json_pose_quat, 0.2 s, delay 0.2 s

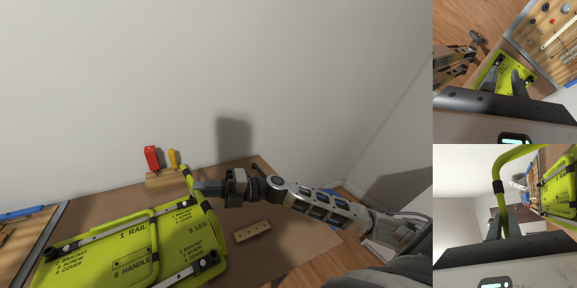R 367 -101 256, 38 92 6, 4 5 -100, 15. L 279 399 262, 1 -1 -100, 92 38 0, 29. Base. Head -26 34. Camera 120 -38 564, 75 -36 -55, -43 -90 0
{"right": {"position": [0.367, -0.101, 0.256], "rotation": [0.712, -0.674, 0.128, -0.150], "gripper": 0.015}, "left": {"position": [0.279, 0.399, 0.262], "rotation": [0.006, 0.555, 0.832, -0.003], "gripper": 0.029}, "base": [0.000, 0.000, 0.000], "head": [-0.445, 0.586]}

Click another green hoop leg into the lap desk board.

{"right": {"position": [0.383, -0.109, 0.255], "rotation": [0.738, -0.634, 0.169, -0.155], "gripper": 0.000}}
